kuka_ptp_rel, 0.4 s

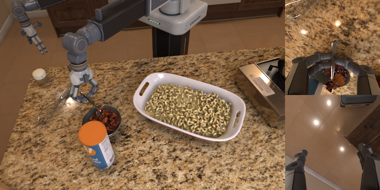R joints 20 87 212 0 -87 -110, 644 -387 895, 0 0 -100, 0 100 0, 126, tips 0 -75 146, 12 74 147, -12 74 147. L joints 6 96 263 -4 -85 -12, 771 267 1007, 18 9 -98, -98 11 -17, 5, tips 0 13 130, 12 -9 130, -12 -8 130. Torso joints 662. Camera 1046 868 1712, -46 -46 -76, -65 75 -6

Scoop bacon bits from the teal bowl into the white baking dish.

L: PTP_REL {A1 -0.29, A2 0.21, A3 1.0, A4 -0.61, A5 -0.42, A6 0.30}
L: GRIP(0.0)
L: SET_middle({middle_x 0.0, middle_y -1.4, middle_z 0.4})
